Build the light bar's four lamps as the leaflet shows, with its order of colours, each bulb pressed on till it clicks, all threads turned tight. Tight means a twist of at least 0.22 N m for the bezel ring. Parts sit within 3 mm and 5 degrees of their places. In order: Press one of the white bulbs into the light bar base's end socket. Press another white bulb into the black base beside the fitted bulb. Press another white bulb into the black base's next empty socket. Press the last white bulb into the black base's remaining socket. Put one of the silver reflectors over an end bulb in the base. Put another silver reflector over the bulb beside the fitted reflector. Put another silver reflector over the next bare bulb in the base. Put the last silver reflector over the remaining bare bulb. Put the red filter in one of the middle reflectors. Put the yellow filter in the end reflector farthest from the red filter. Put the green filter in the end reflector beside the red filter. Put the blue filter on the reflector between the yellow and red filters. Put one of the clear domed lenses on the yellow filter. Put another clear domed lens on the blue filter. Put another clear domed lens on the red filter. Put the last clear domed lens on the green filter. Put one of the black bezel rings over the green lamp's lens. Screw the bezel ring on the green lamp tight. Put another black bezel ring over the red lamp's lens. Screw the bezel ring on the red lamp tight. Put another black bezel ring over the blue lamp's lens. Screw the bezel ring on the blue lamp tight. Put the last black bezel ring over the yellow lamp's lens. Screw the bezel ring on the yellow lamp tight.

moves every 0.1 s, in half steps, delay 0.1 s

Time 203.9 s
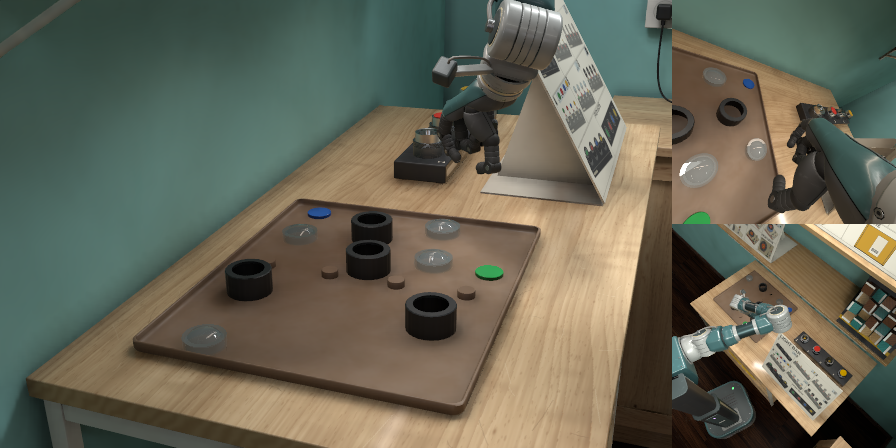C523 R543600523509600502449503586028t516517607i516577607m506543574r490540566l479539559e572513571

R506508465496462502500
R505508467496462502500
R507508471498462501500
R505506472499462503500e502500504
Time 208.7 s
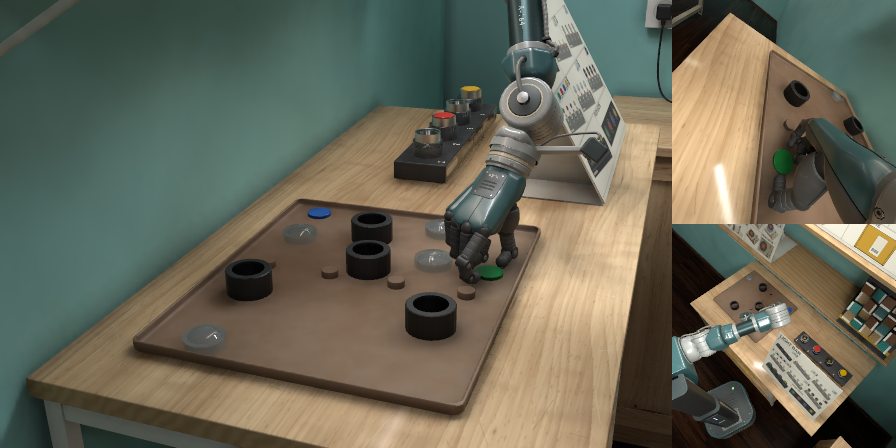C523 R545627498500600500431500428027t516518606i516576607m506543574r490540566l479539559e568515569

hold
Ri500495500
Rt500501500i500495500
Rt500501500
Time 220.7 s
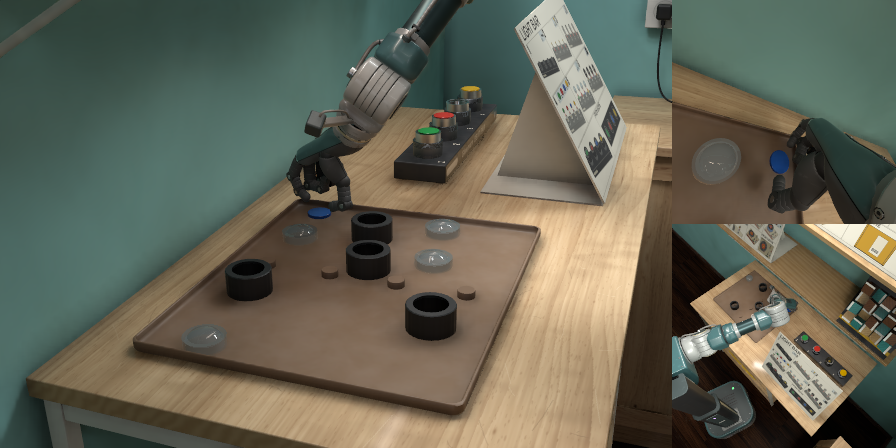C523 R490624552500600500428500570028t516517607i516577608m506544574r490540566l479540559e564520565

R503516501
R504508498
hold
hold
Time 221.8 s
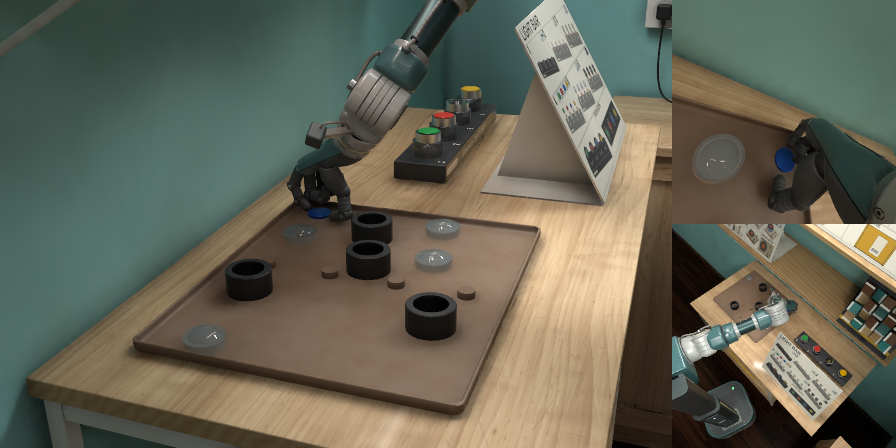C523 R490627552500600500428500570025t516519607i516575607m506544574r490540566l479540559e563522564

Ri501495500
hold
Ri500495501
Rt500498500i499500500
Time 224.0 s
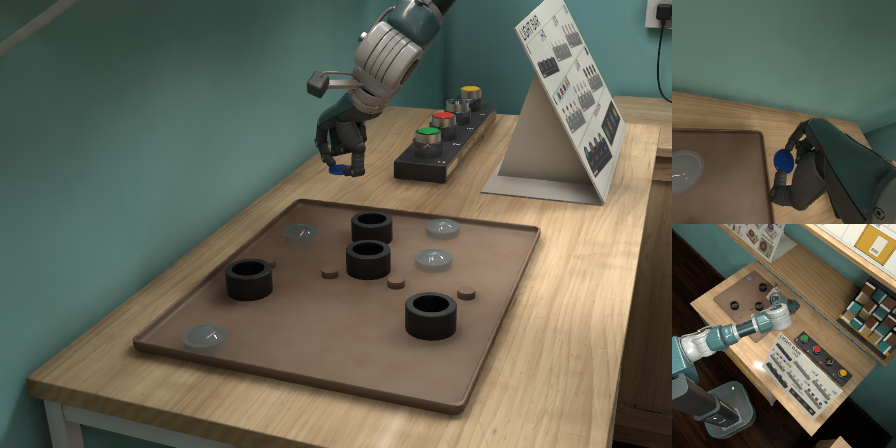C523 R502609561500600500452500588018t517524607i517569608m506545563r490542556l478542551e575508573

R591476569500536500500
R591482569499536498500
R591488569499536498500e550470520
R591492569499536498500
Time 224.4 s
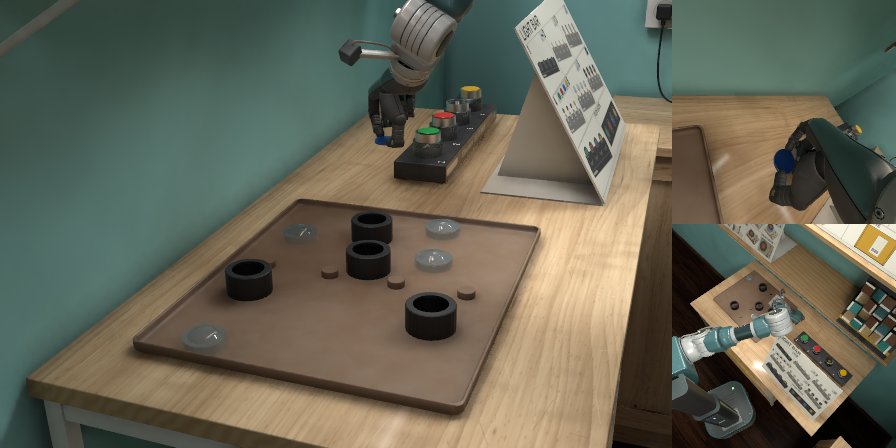C523 R521604576500600500476500597018t517524606i517569608m506545563r490542556l478542551e586499577

R585496574500536500500
R573498584502536499500
R558498593501536497500
R544498601499536498500
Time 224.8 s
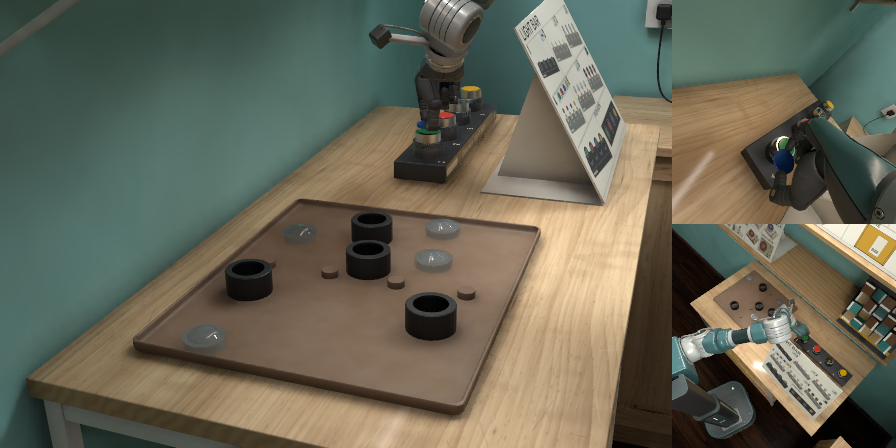C523 R537603593500600500502500600018t517524606i517569608m506545563r490542556l478542551e594495579

R536498604500536500500e514512511
R535498607500536500500e510520513
R535500607502536499500e503526512
R535500607502536499500
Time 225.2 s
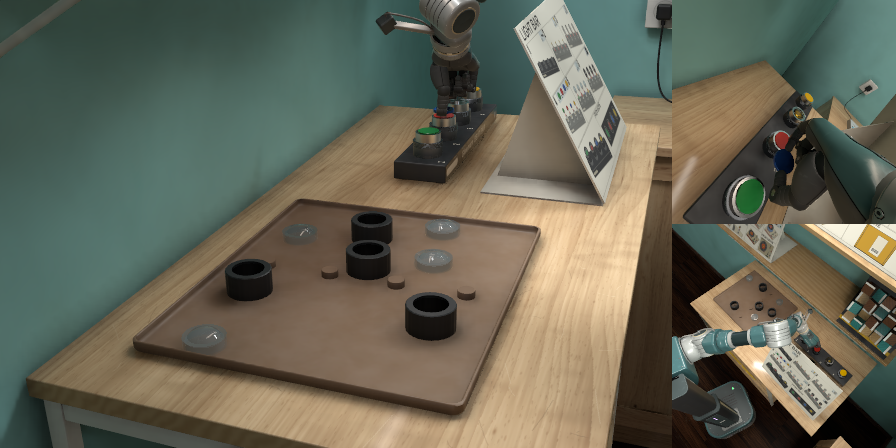C523 R545603615500600499528501596018t517524606i517569608m506545563r490542556l478542551e598497582

R534500603502536499500
R532502599500536500500
R528508584500532500500
R520514561502524499500
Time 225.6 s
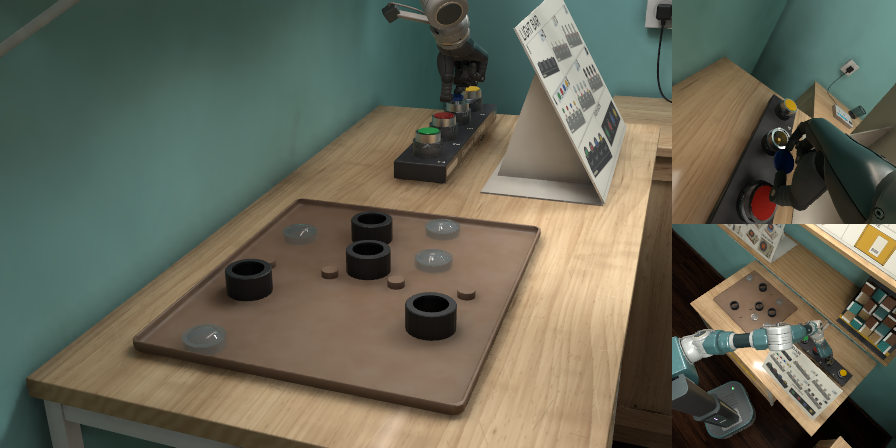C523 R551604637500600499551501586018t517524606i517569608m506545563r490542556l478542551e597505584

R513514534502516499500
R506506513
hold
hold
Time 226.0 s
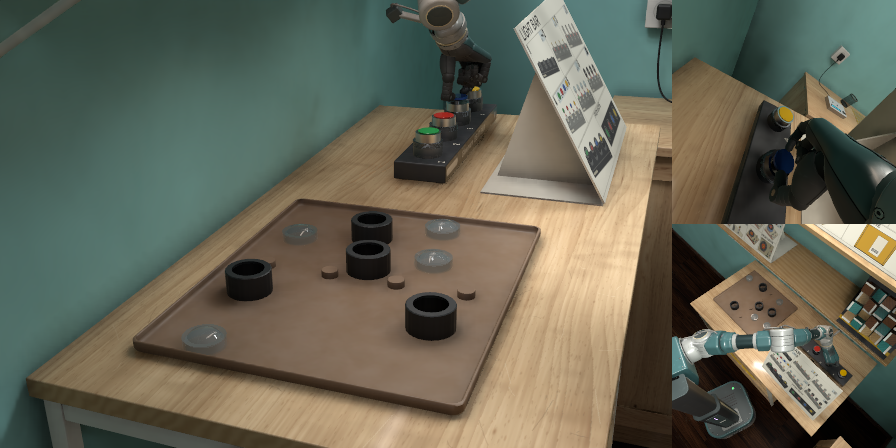C523 R553606645500600499559500580018t517524606i517569608m506545563r490542556l478542551e595509585

R502498495
R500500496505500507500t500506498r500501500
R498500494512500519500i501492497
R497500493514500522500i501493497
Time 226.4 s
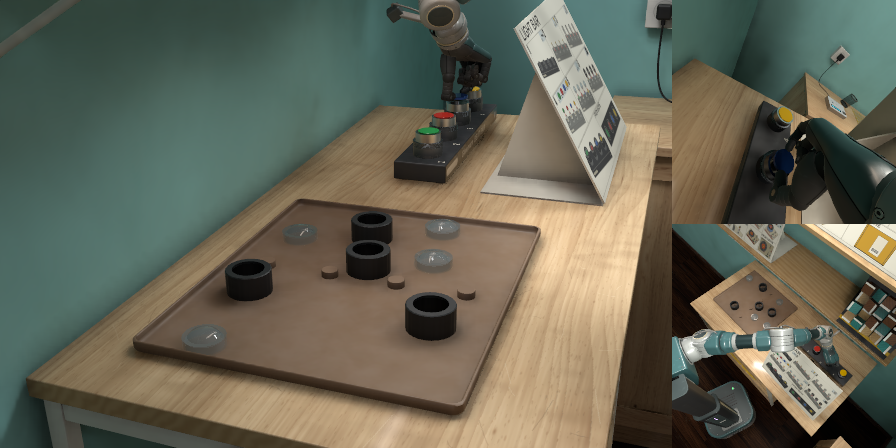C523 R553607645497600502559500580018t517523607i517569608m506545563r490542556l478542551e597507585

R499502494508500514500t500505498
R500504496
R503506497
R505504496
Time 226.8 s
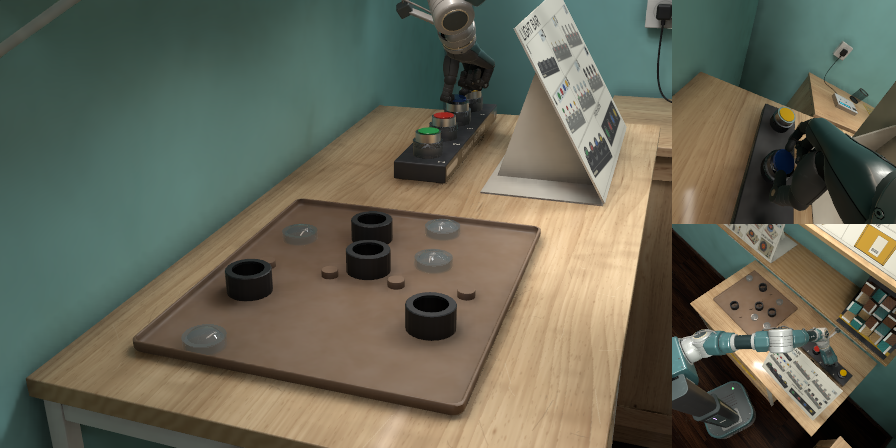C523 R552607644488599507559501580018t517523607i517569608m506545563r490543556l478542551e598506585

R507500495t500504499
R505498496498500496500
R503498497497500493500i501494498
R501500497493500488500
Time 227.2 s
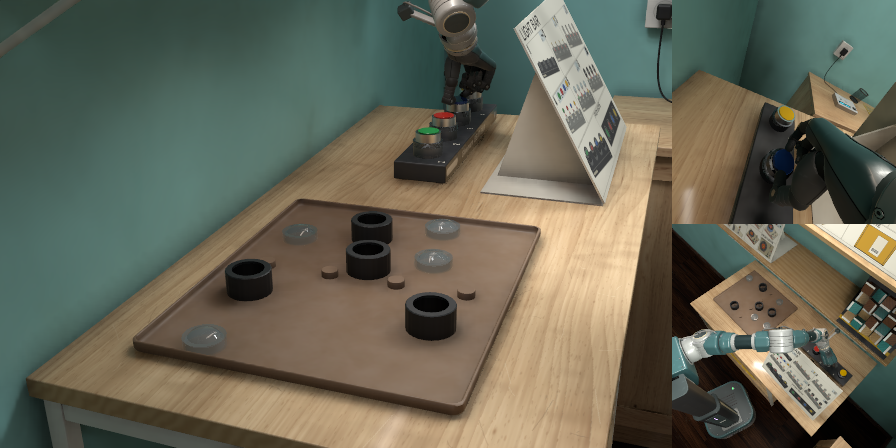C523 R553608644490599506559501581019t517523607i517569607m506545563r490543556l478542551e597506585

R499500498492500486500
R498500496493500488500
hold
hold
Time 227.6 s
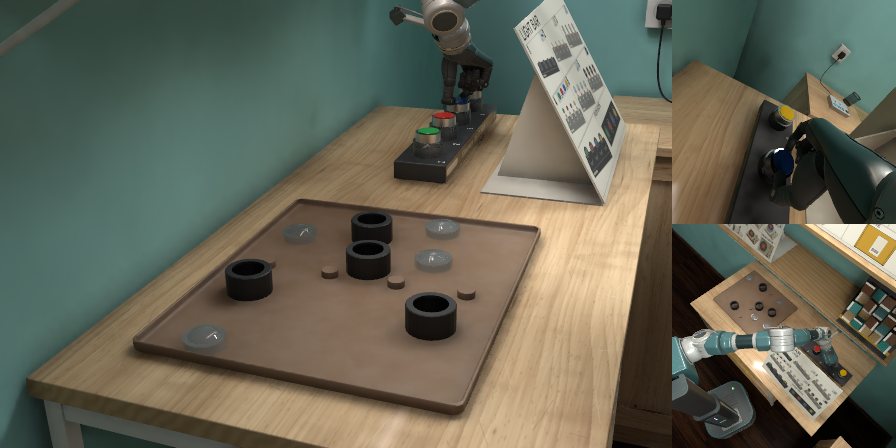C523 R553608644498600501559500580019t517523607i517569608m506545563r490543556l478542551e595509585

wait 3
R500498496
R499498494
hold
hold
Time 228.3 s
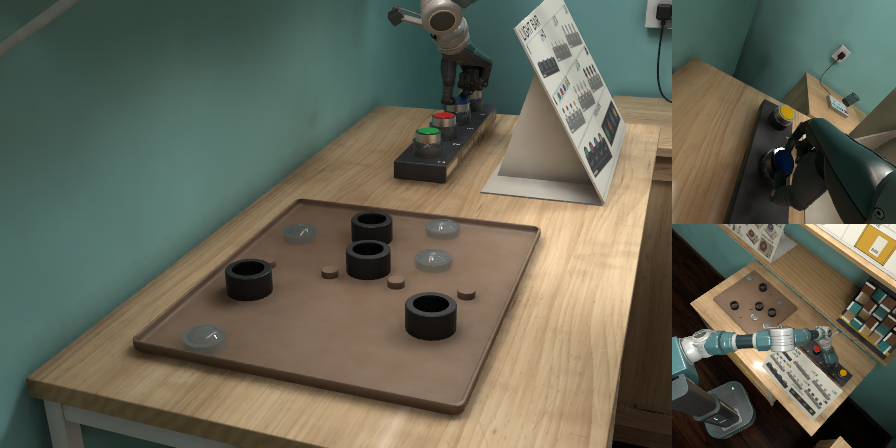C523 R553608644499600501559500580019t517523607i517569608m506545563r490543556l478542551e595509585

hold
Rt500502499i501497499
Rt500499500i500499500
Ri500501500
Rt500498500i500502500
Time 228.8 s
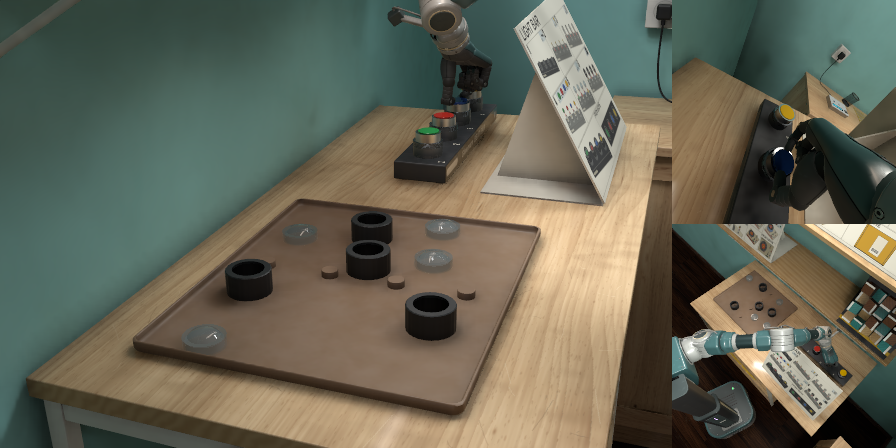C523 R553608644499600501559500580019t517522607i517569608m506545563r490543556l478542551e595509585

Rt500497500i500503500
Rt499497500i499504500
Rt499495500i499506500m500499504r500499502l500499501
Ri499506500m500499507r500498506l500498505
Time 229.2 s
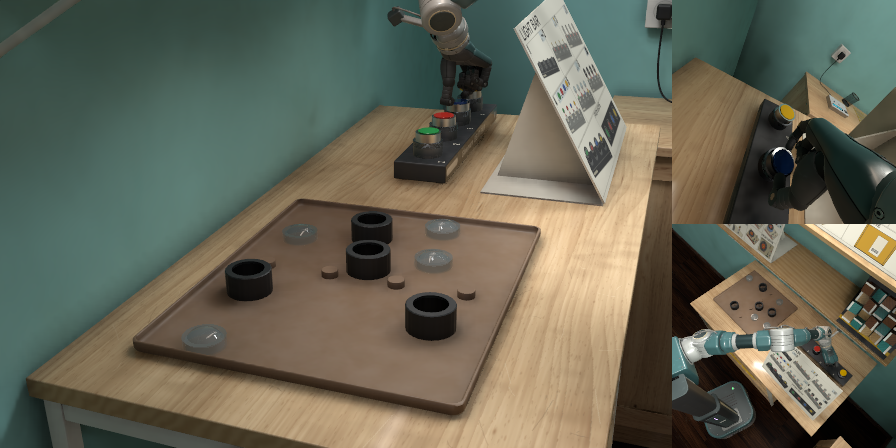C523 R553608644499600501559500580025t516519607i517574608m506544564r490543557l478541551e595509585

Rt500498500m500498507r500499505l500499504
Ri500501500m500500506r500499503l500499502
Rm500500504r500500502l500500502
Rm500501503r500500503
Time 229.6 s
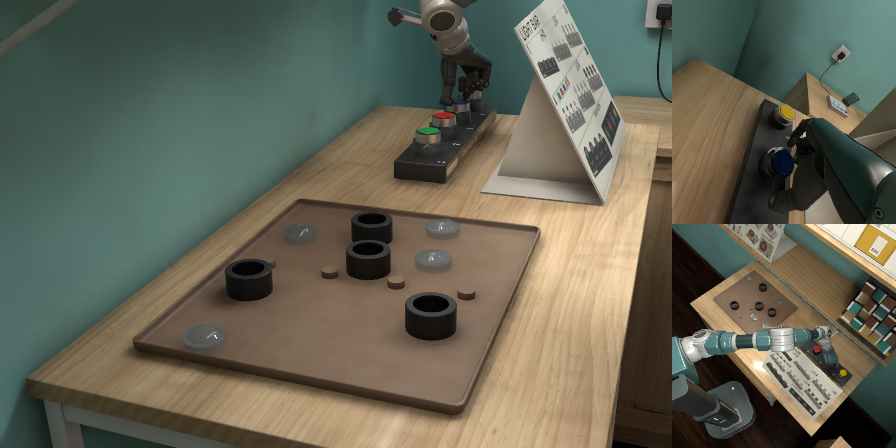C523 R553608644499600501559500580029t516516607i516577608m506543572r490541562l478540556e595509585

hold
Rr500500502l501500502
Rr500500502
R501496497
R501490497r500499501l500500501
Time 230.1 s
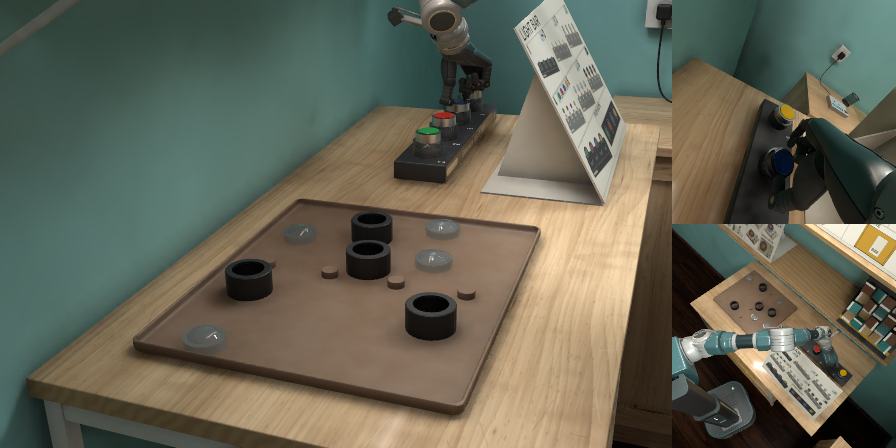C523 R553608644499600501559500580029t516517607i516577608m506544574r490541566l479540559e595509585

R503488497
hold
hold
hold
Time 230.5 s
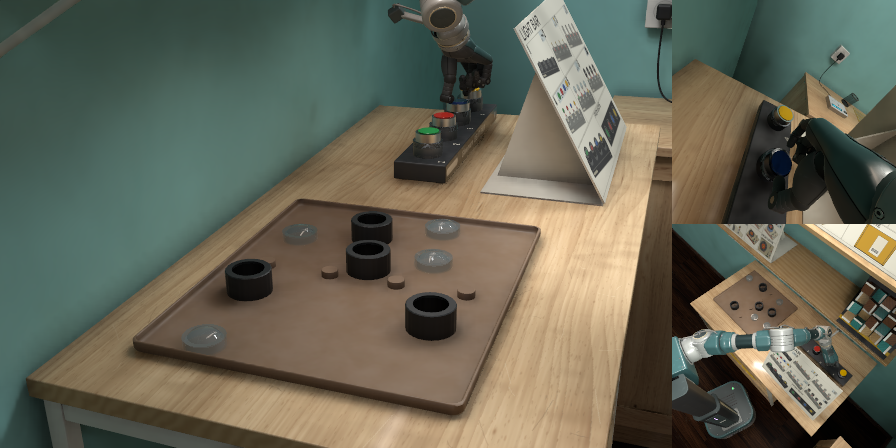C523 R553607644499600501559500580029t516517607i516577608m506544574r490540566l478540559e596508585

hold
Rt501499503i500503505m500500504
Rt502492512i501512514m499505523
Rt502481516i502522516m498528544
Rt498475512i504523510m499554544
Rt500481504i506511503m501551525
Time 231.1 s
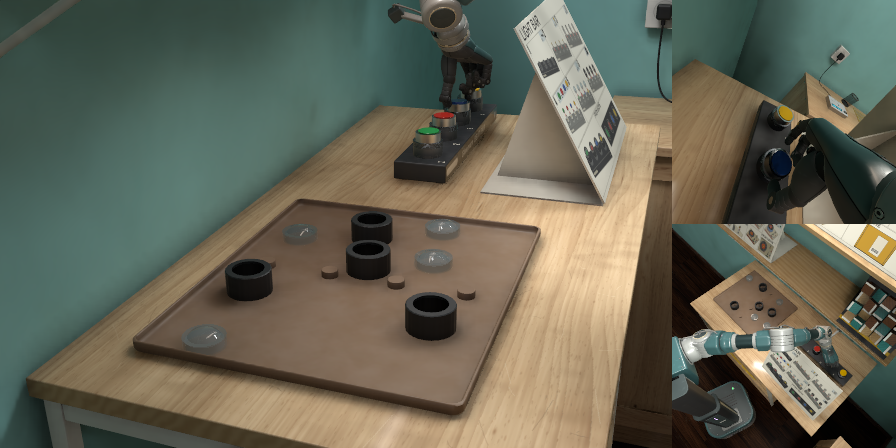C523 R553607644499600501559500580059t518503622i517596624m504558610r490540566l478540559e596508585

Rt498491500i506505500m501537511
Rt499496499i504502500m502519500
Rm501509500
hold
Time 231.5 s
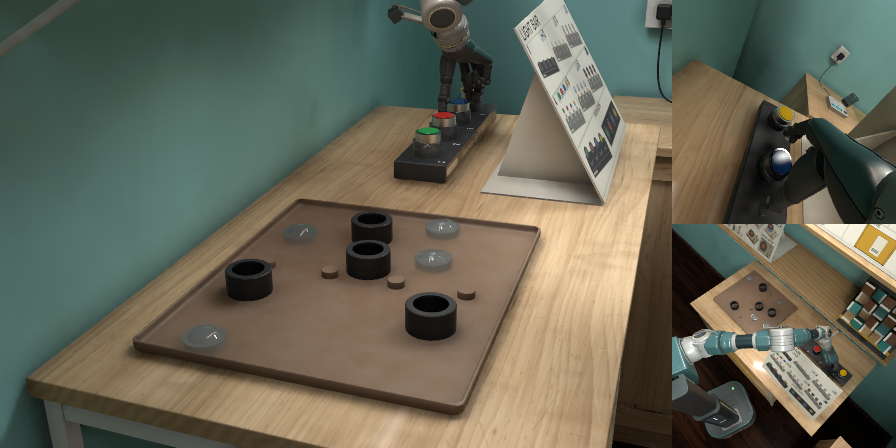C523 R553607644499600501559500580096t516488623i524605624m506604625r490540566l478540559e595508585

R502492495500498500500t500507501i500498501m500496500
R498482490500486500500t500513501i500492501m500490500
R492470482500470500500t500515501i500489501m500488500
R486468469500462500500t499513500i500488500m500488500
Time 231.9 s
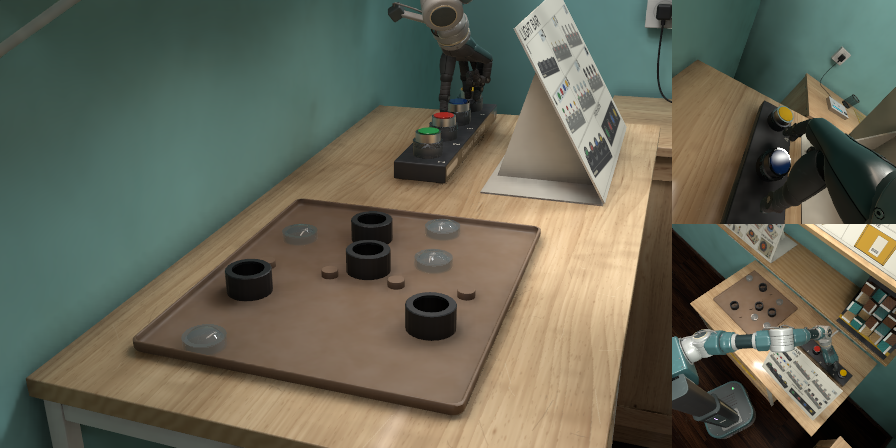C523 R553605643499600501554500584087t516498624i524599626m506599625r490540566l478540559e598504584

R482472458500462500500t499506500i500489500m500488500
R477480451500462500500t500507500i500490500m500490500
R476484449500462500500t500507500i500499500m500499500
R477488451500462500500t500503500i500499500m500499500
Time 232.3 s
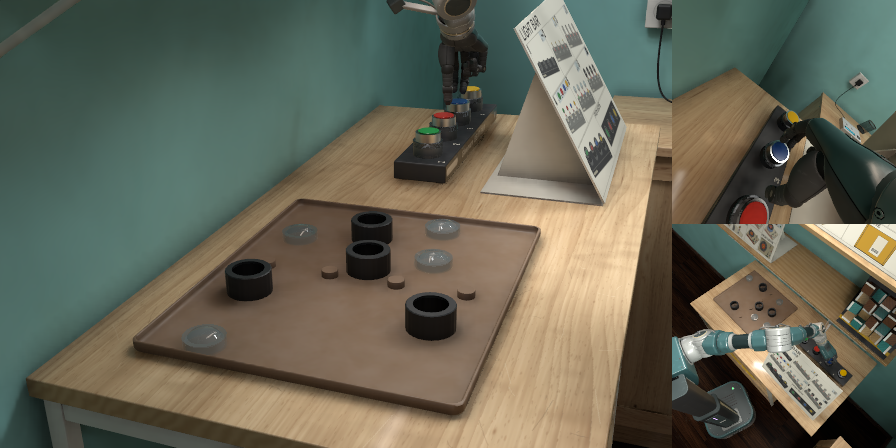C523 R549600635499600500528500596062t515508624i524586626m506585625r490540566l478540559e601496583

R479492452500462500500m500499500
R479494452500462500500t500504500i500496500m500496500r500500499
R477494453500462500500t500499500i500499500m500498500r499500500
R477496453500464500500t500502500m500499500
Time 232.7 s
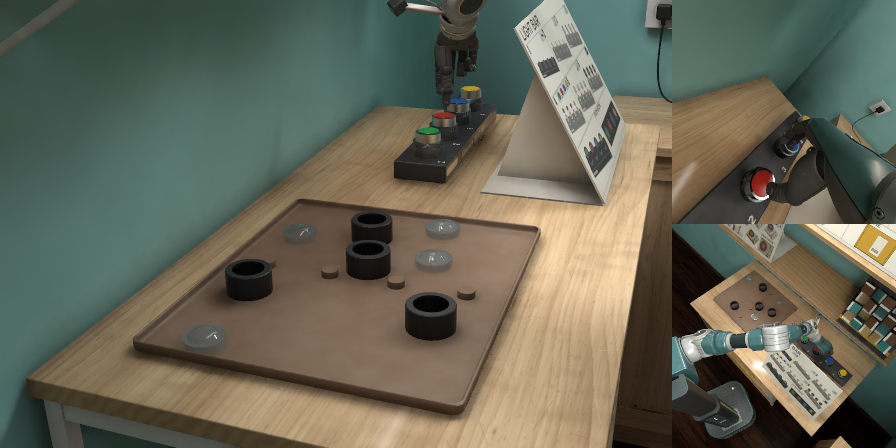C523 R544598625499600500501500600057t515512624i524585626m506584625r490540566l479540559e603492581

R477496453500464500500t500498500i500499500r500500501
R475498448500462500500
R473498442500462500500
R468498431500462500500
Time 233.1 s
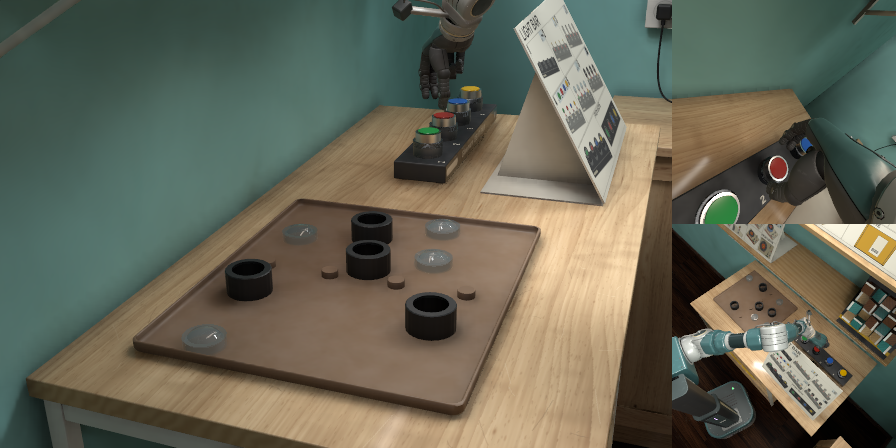C523 R539598616500600500474500597058t515511624i524584626m506584625r490540566l478540559e604490581

R460498419501464502500
R456500408501470502500
R451500401500478500500
R448500396500484500500
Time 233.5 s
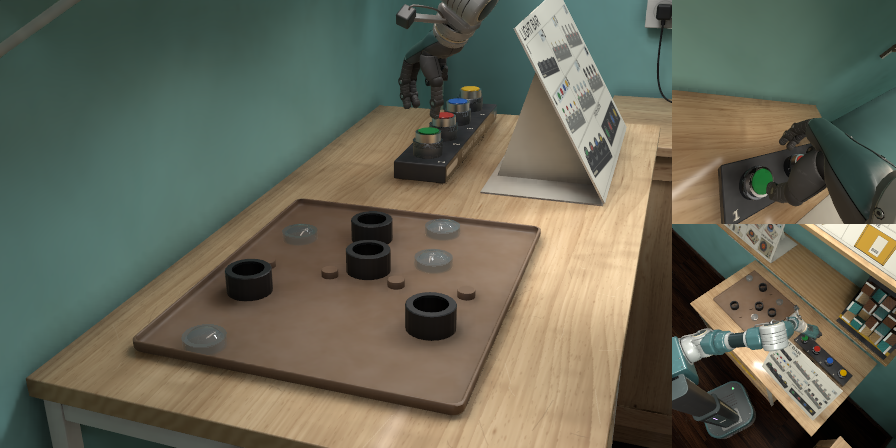C523 R531598599499600500452499588058t515511624i524584626m506584625r490540566l478540559e601490580

R448498396500488500500e456524495
R450498395498490501500
R451498397498492501500
R451500397500492500500
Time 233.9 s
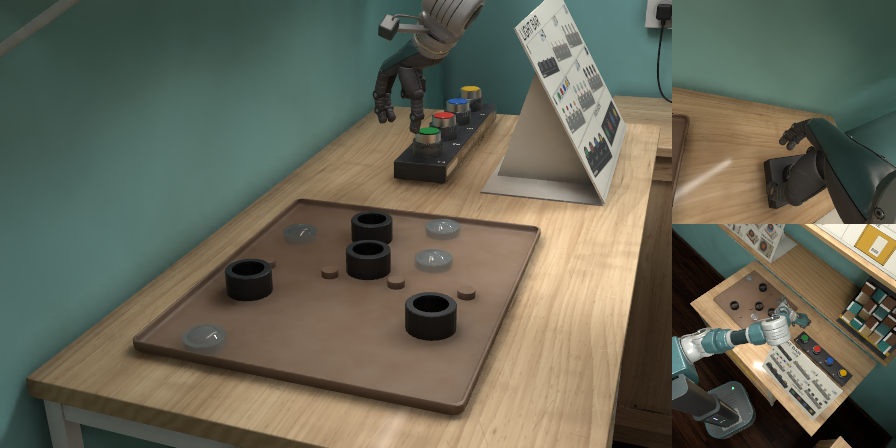C523 R520598578499600500445500583058t515511624i524584626m506584625r490540566l478540559e592494578

R449500398500492500500
R449500398500492500500
R451498397500492500500
R451498397500492500500
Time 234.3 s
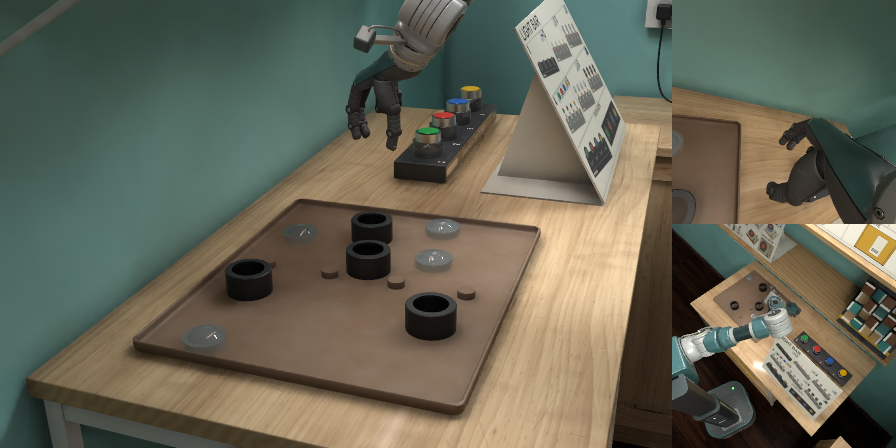C523 R509598556500600500440500580058t515511624i524584626m506584625r490540566l478540559e580502574

R452498399500492500500
R451500397500492500500
R449500398501492502500
R450500400501492502500
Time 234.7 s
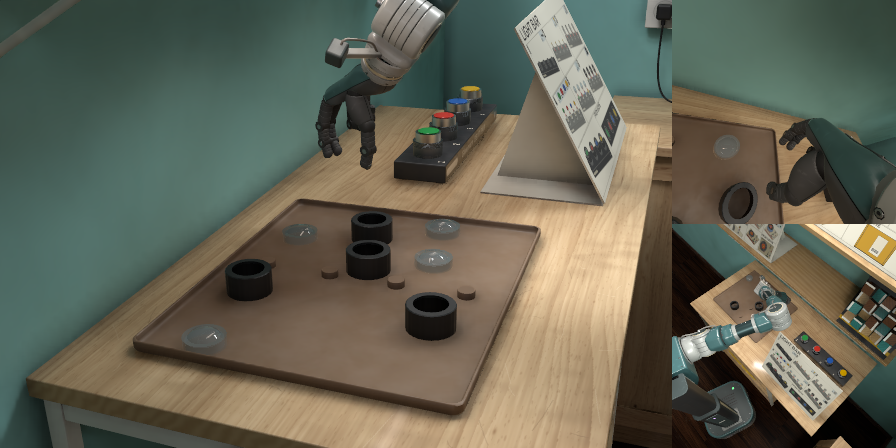C523 R499598535500600500436500577058t515511624i524584626m506584625r490540566l478540559e567514567

R452498399498492501500
R452498399498492501500
R452498399500492500500
R452500399501492502500
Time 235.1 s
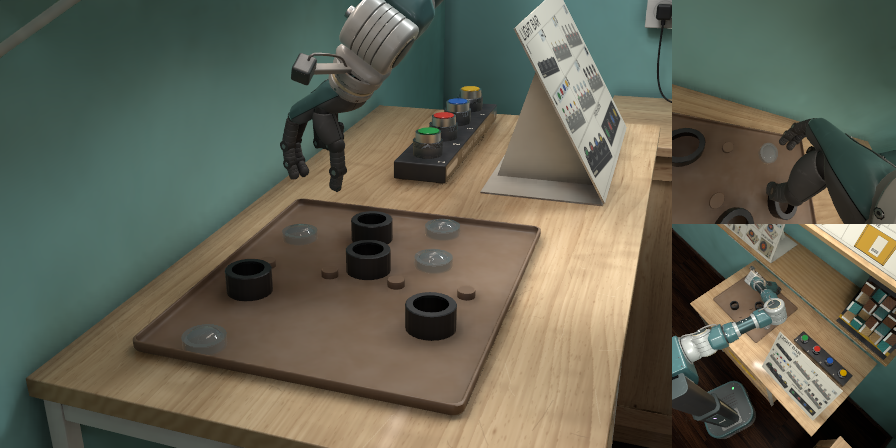C523 R488598514500600500432500573058t515511624i524584626m506584625r490540566l478540559e556529556

R453500401501492502500
R453502401501492502500e463552414
R453504401498492501500
R452506399499490503500
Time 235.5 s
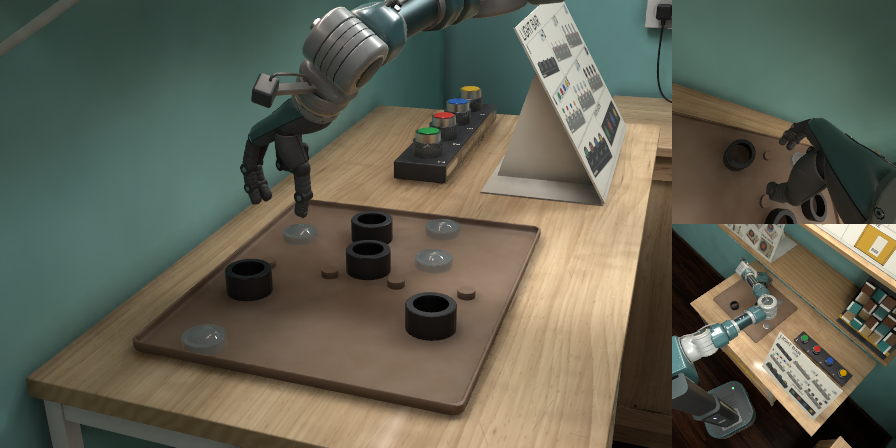C523 R477599493501600500427500569058t515511624i524584626m506584625r490540566l478540559e548541538

R455512402501492502500
R455520402501492502500
R455528406499492503500
R458542414499492503500
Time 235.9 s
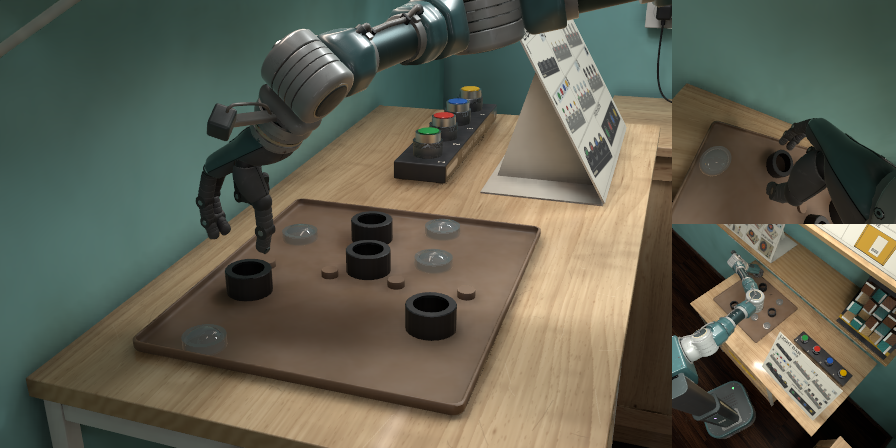C523 R467602472501600500423501564058t515511624i524584626m506584625r490540566l478540559e544548514

R464552426499492503500
R479556452501492502500
R490548478
R498528496499498503500
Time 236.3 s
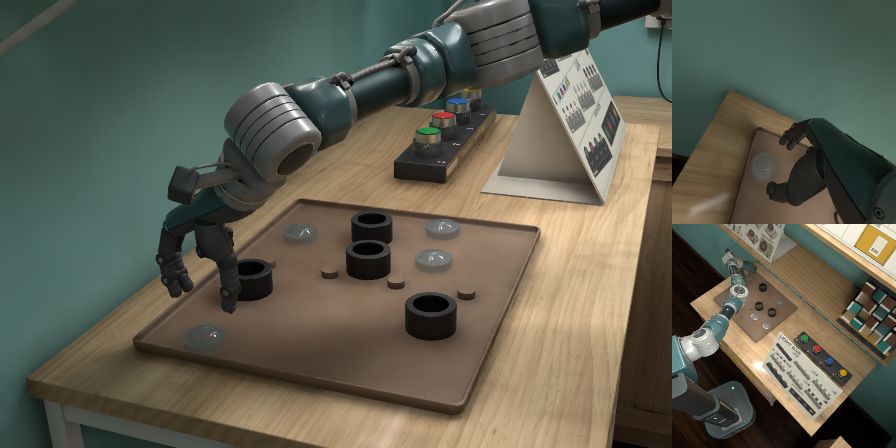C523 R460613458501600501420500560058t515511624i524584626m506584625r490540566l478540559e546551495

hold
R503500503
hold
hold
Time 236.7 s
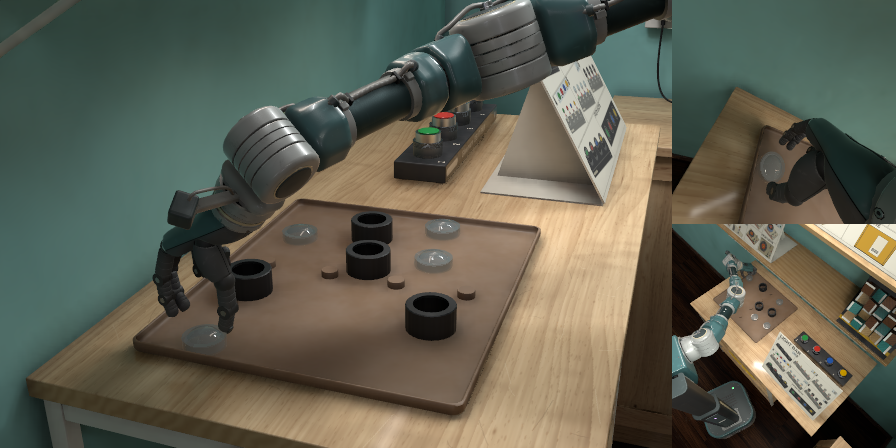C523 R460615458500600500420500560058t515511624i524584626m506584625r490540566l478540559e546552494

hold
hold
R506496504
R507496506
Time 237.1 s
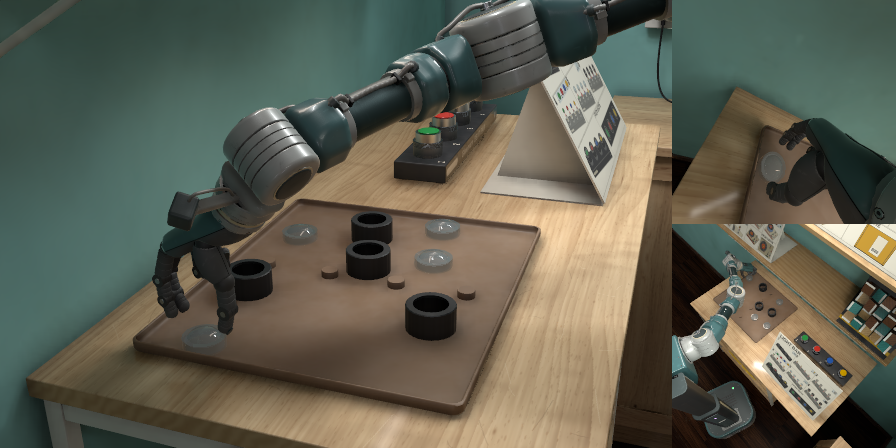C523 R460615458500600500420500560058t515511624i524584626m506584625r490540566l478540559e546552495

R507496506
hold
hold
hold
R505506502
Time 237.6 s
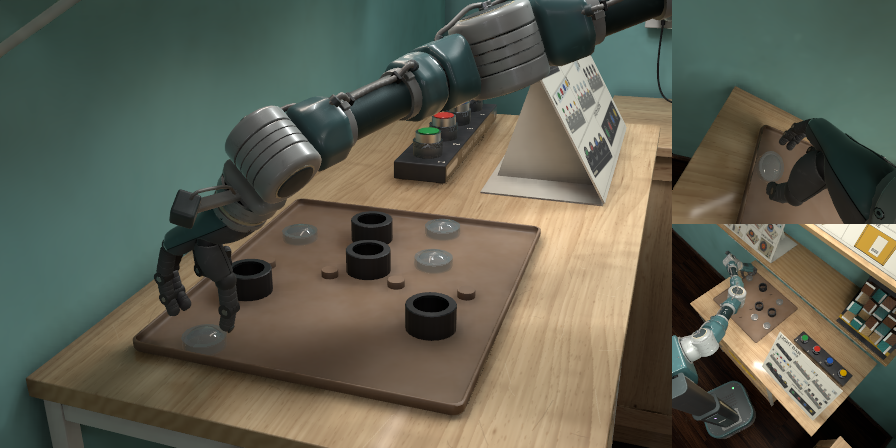C523 R460615459500600500420500560058t515511624i524584626m506584625r490540566l478540559e546552496

R505516502
R505522502
R504522500
R504520500
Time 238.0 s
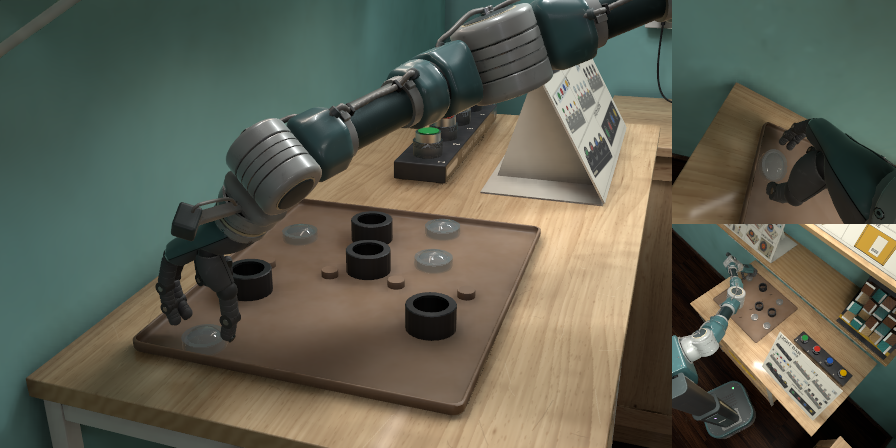C523 R460620459500600500420500560058t515511624i524584626m506584625r490540566l478540559e547554494

R504516500
R505508502
hold
hold
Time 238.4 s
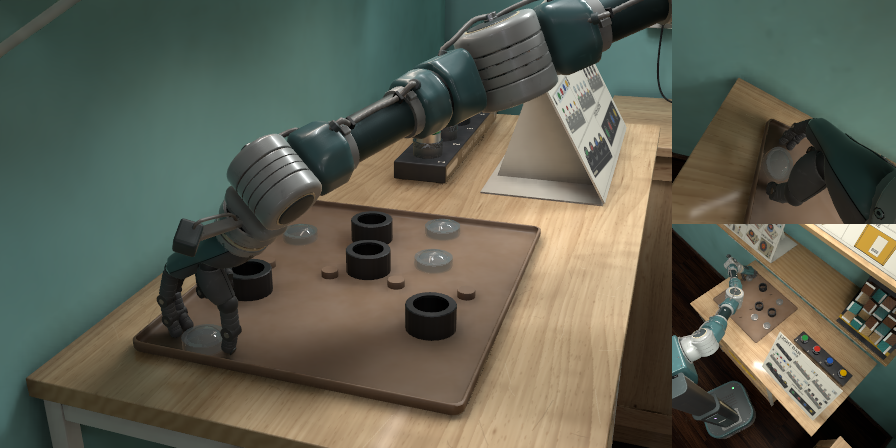C523 R460622459500600500420500560058t515511624i524584626m506584625r490540566l478540559e547555493

hold
Rt500505500i500495500m500495500
hold
Rt500505500i500495500m500495500
Rt500504500i500495500m500495500
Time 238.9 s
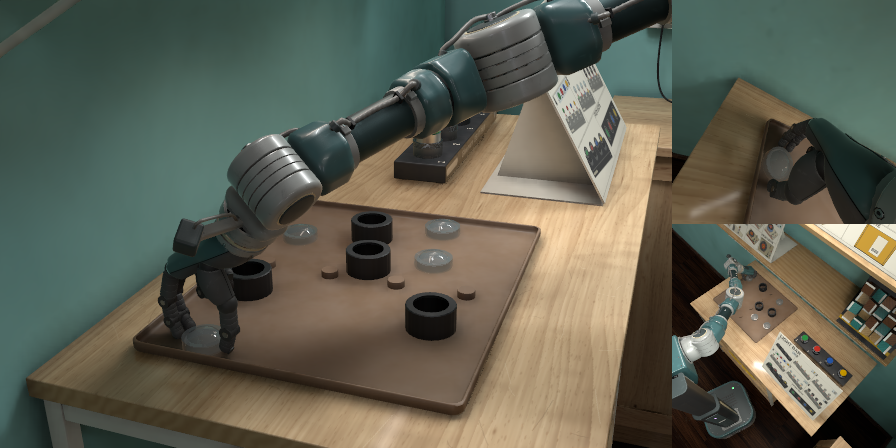C523 R460622459500600500420500560049t515515624i524579626m506579625r490540566l478540559e547555493

Rt500504500i500494500m500495500
Rt500499500i500499500m500495500
Rt500502500i500498500m500499500
Rt501508499i499496499m500498499r500500498l501500499
Rt501515498i499493499m500496498r500500497l500500497
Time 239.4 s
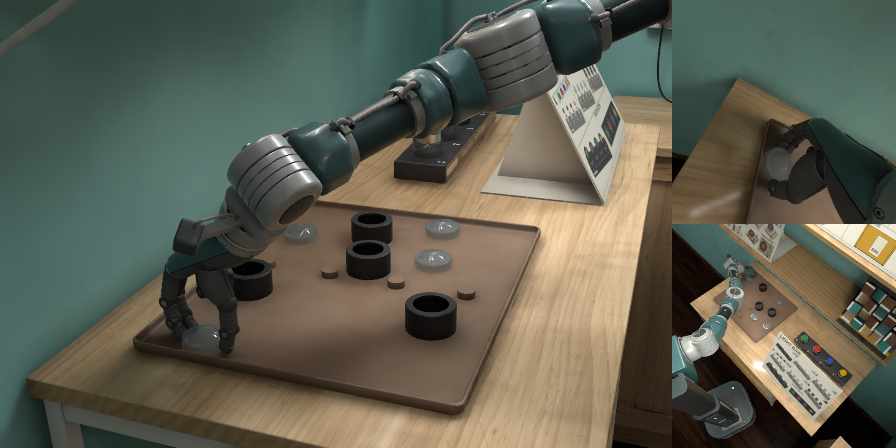C523 R460622459500600500420500560046t515515625i524576626m506575626r490540566l478540559e547555493

Rt501516497m500494498r500500497l501500497
Rt501516497i499492498m500493498r500500497
Ri499491499r500500497l501501498
Rr500500497l500500498
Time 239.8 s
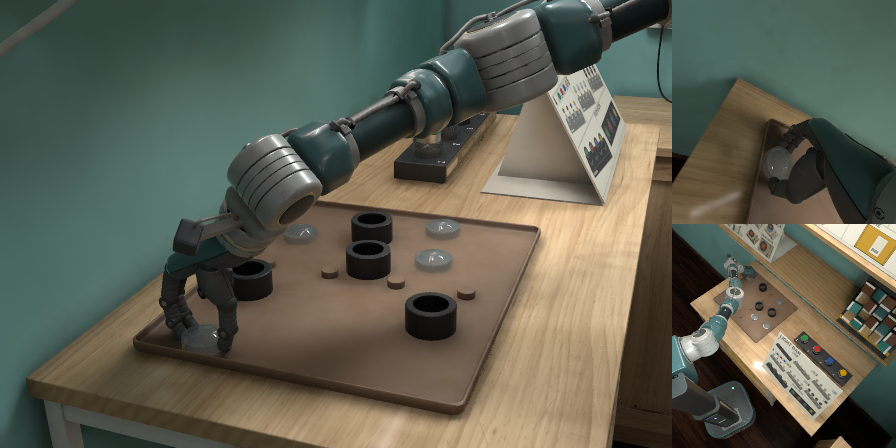C523 R460622459500600500420500560043t515517624i524576625m506575625r490540563l479540556e547555493

Ri499491499r500500497l500500498
Rr500500497l500500498
R505488502
R506470504500502500500r500501498l500501498
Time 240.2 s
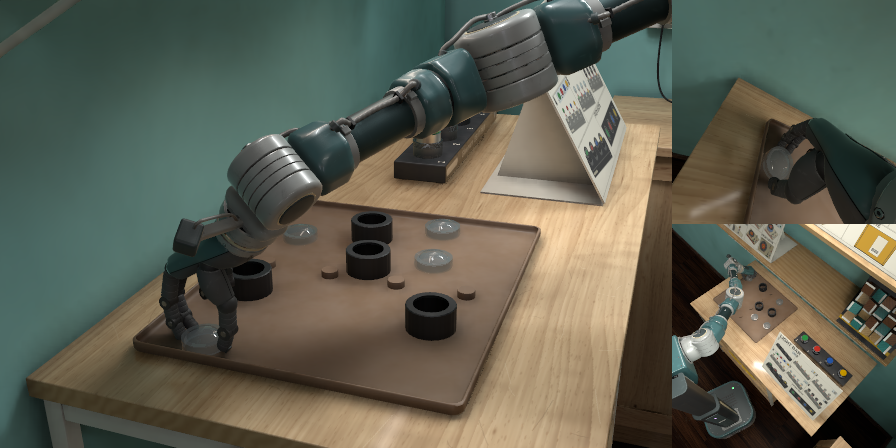C523 R460622459500600500420500560043t515517624i524576626m506575625r490540559l479540553e547555493

R512448517500506500500e488478533
R520430535500510500500e483472562
R531428556500512500500r500501499l500501499
R541434574500514500500
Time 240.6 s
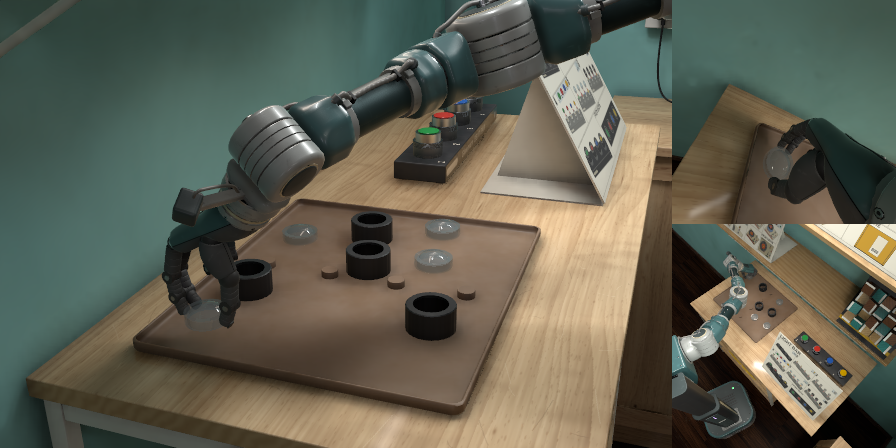C523 R462611463500600500423500563043t515517624i524576626m506575625r490541557l478541552e544550506

R547448589500514500500
R550460596499514498500r499501499
R552470600499514498500
R553476601499514498500
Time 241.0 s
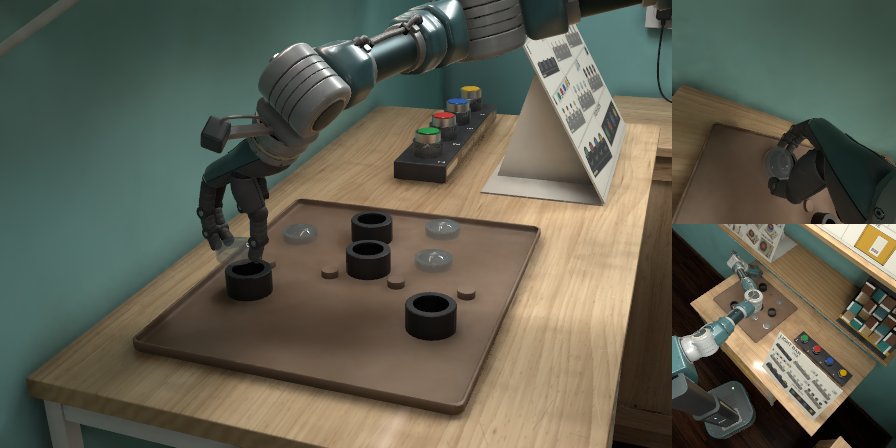C523 R471602482500600500429500571043t515517624i524576626m506575625r490542556l478542551e546545529

R553482601500514500500
R554486603502516499500
R554490603501514497500
R553494601499514498500
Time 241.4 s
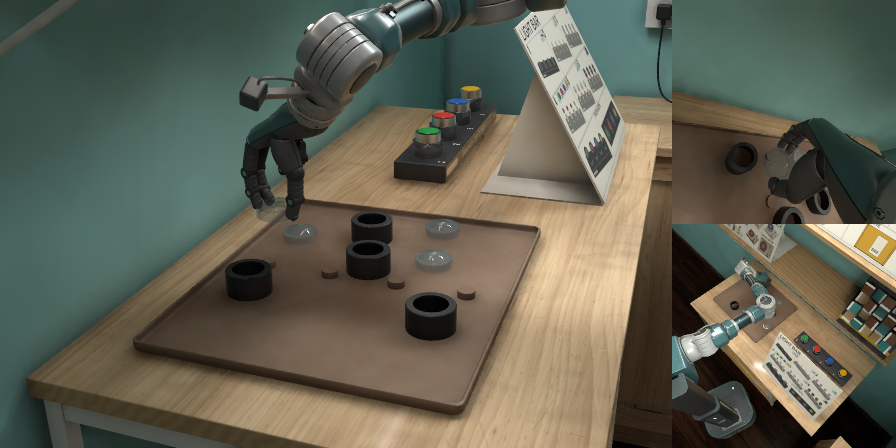C523 R481599503499600500437499578043t515517624i524576626m506575625r490542556l478542551e553536549

R554496603499514498500
R554496603500514500500
R553496601500514500500
R555496601499514498500e547438547
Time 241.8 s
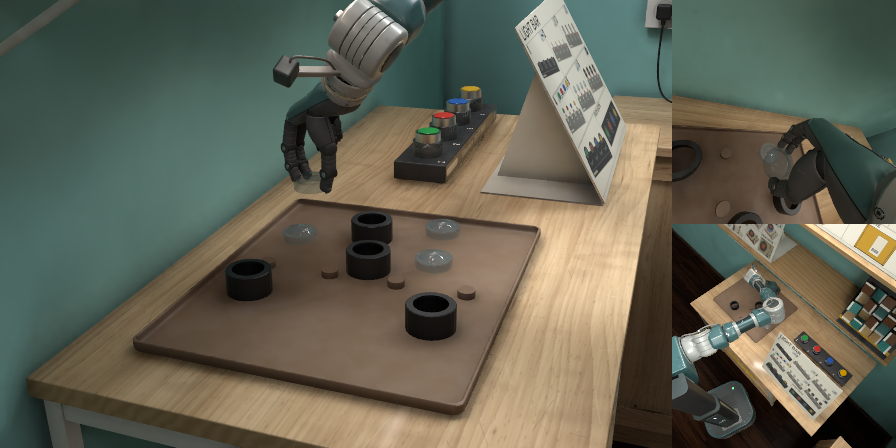C523 R492598524499600500445500583043t515517624i524576626m506575625r490542556l478542551e562520562

R553498601499514498500
R553498601500514500500
R553500601502514499500
R552498600502514499500
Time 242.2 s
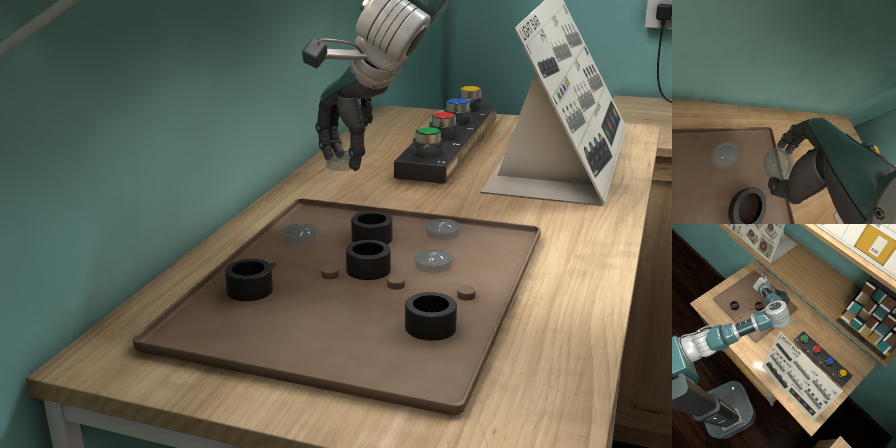C523 R502598545499600500454500589043t515517624i524576626m506575625r490542556l478542551e573508571

R552498600499514498500
R553498601499514498500
R552498600500514500500
R552498600502514499500
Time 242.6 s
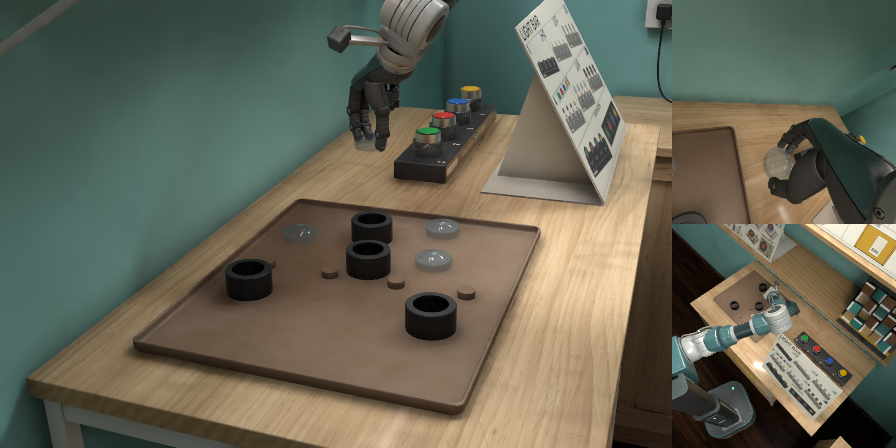C523 R513598566500600500463500593043t515517624i524576626m506575625r490542556l478542551e583498575

R552498600502514499500e544478516
R552500600500514500500
R552500600500514500500
R552498600500514500500
